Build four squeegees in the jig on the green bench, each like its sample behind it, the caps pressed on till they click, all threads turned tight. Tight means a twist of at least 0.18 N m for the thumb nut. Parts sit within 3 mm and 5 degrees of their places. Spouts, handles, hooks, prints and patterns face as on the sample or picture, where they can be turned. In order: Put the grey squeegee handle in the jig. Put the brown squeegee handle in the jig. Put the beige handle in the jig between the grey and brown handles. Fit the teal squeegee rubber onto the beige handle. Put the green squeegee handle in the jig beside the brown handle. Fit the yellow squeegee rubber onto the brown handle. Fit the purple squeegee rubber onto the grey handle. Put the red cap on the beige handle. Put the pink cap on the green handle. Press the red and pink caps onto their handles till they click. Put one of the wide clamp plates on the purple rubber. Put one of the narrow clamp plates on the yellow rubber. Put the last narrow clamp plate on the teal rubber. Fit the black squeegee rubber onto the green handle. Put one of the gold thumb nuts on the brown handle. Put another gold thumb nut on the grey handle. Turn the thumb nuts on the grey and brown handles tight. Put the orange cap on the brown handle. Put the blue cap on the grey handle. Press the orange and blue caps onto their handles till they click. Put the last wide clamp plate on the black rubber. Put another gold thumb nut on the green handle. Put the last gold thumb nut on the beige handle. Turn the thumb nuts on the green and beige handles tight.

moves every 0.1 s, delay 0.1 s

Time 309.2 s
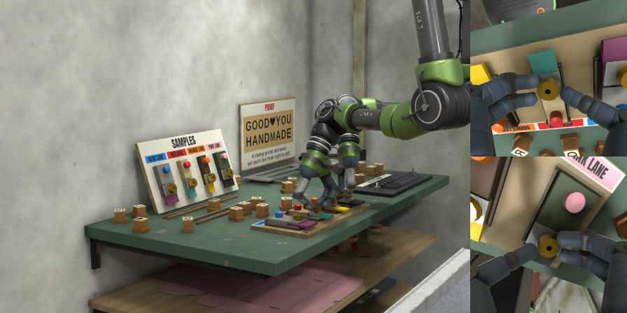C509 R580593696499600506492494599022t500479628i512518630m488519630e666527708 L554593659504600505428506431024t500521628i512481630m488480630e612524596

R501500499499460499500t500502500i500497500m500497500 L501500499499460500500i500505500m500504500
Rt500506497i500494498m500495498 Lt500496501i500504500m500505500
Rt500504500i500496500m500496500 Lt500496500i500499500
R502501499501514500500t500501500i500500501m500499499 L501501500500514499500t500498498i500502499m500501499
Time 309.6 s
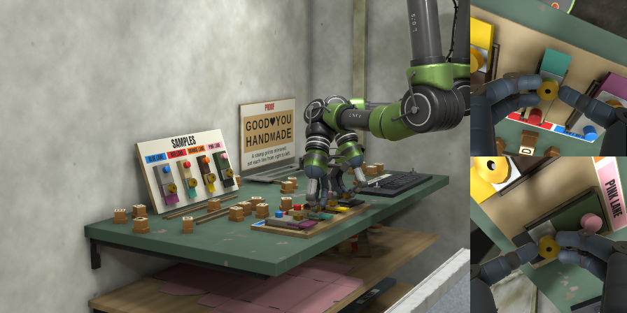C509 R579593696497600504448495586018t500481628i512515629m488517630e658527708 L554593659501600505466505406018t500519630i512484631m488484631e608525603

R501502499500539500500t500503499i500499500m500496499 L501503500500539499500t500496497i500504498m500503498
R501503500500561500500t500507496i500496498m500493497 L501503501500561500500t500494496i500506497m500505497
R500502500499574500500t500508496i500495497m500492497 L501502500499573500500t500493496i500506497
R500501500499578500500t500508496i500494497m500492496 L500502500499578501500t500492496i500507497m500505498
